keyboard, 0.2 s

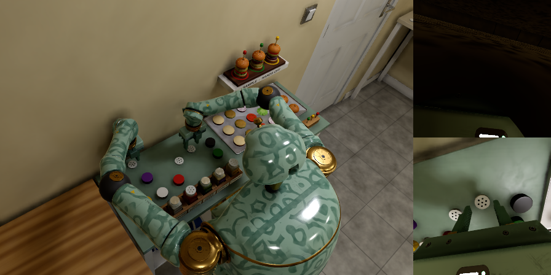R 34 1100 834, 0 100 0, 79 0 62, 50. L -215 1101 726, 0 100 -1, 78 0 62, 50. Base. Camera 1144, 7 78 62, 100 -9 0

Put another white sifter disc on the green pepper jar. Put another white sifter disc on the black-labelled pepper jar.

R> f3 s1 L> w1
